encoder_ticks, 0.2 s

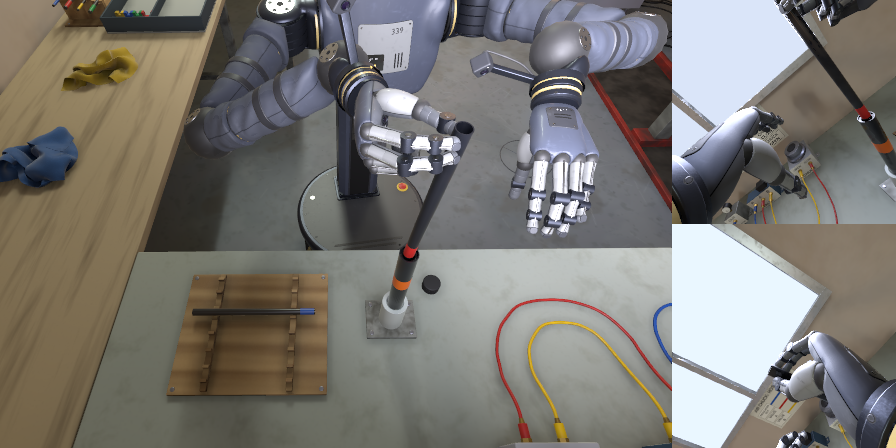R joints 81 31 -51 104 12 -60 150, 666 -74 1265, 64 75 17, 76 -65 -1, 13, tips 15 33 124, 24 61 126, 6 61 125, -10 41 59, -20 39 54. L joints 102 37 -79 100 53 -60 53, 653 74 1110, 47 -16 -87, -82 28 -50, 96, tips 15 12 123, 21 -106 124, 4 -106 125, -13 -107 122, -28 -104 102. Torso joints 577. Base. Camera 927 -221 1530, -56 7 -83, 14 99 -1
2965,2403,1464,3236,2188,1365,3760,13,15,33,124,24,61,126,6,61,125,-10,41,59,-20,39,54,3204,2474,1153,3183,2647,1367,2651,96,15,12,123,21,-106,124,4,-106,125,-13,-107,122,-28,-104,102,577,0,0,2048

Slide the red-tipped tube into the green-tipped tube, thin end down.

2946,2398,1477,3241,2177,1366,3753,0,17,51,118,22,52,123,5,53,122,-10,41,58,-19,39,54,3204,2474,1153,3183,2646,1367,2652,96,15,12,123,21,-106,124,4,-106,125,-13,-107,122,-28,-104,102,578,0,0,2048
